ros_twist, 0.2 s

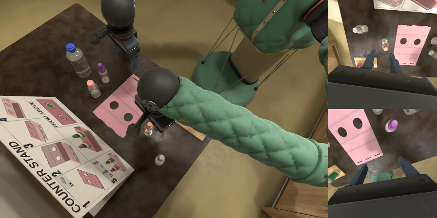R 799 -11 141, 0 0 -100, 23 -97 0, 87. L 826 255 172, 3 2 -100, 22 -98 -1, 39. Camera 922 398 731, -24 -27 -93, -88 46 9

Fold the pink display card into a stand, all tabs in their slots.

right_twist: {linear: {x: -0.060, y: 0.083, z: -0.099}, angular: {x: 0.02, y: -0.01, z: 0.20}}
right_gripper: {position: 0.087}
left_twist: {linear: {x: 0.186, y: -0.116, z: -0.077}, angular: {x: 0.01, y: 0.00, z: 0.18}}
left_gripper: {position: 0.029}
